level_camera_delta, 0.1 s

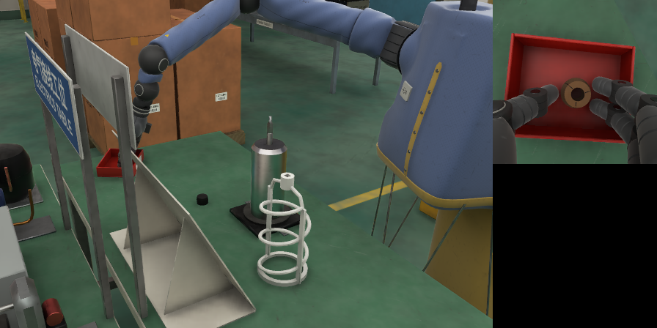R -399 688 1437, -37 93 4, 1 -4 100, 40, tips 0 -32 176, 15 31 178, -15 31 178. Camera 720, 1 44 90, 100 -1 0

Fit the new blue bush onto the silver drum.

R500494500500500500501t500499500i500500500m500501500
